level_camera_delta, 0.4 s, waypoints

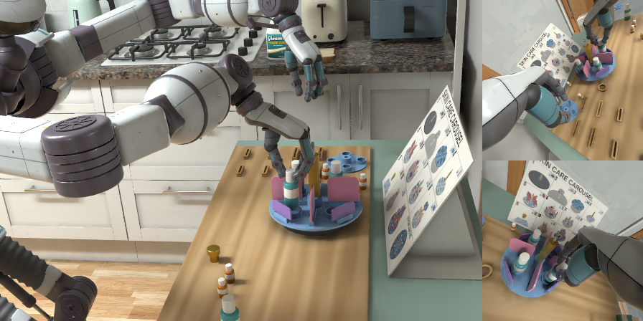R 55 667 1349, 2 100 -3, 94 -3 -34, 13, tips 22 40 153, 33 73 155, 9 74 155. L 120 603 1686, 1 100 0, -58 0 81, 28, tips 22 -34 154, 34 -82 155, 9 -82 155. Base. Camera 821, -4 42 90, 100 8 0

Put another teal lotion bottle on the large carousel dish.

R500502500500500499487t499509497i499496499m500494497 L500500500500500500501t500501500m500500500 B500500500
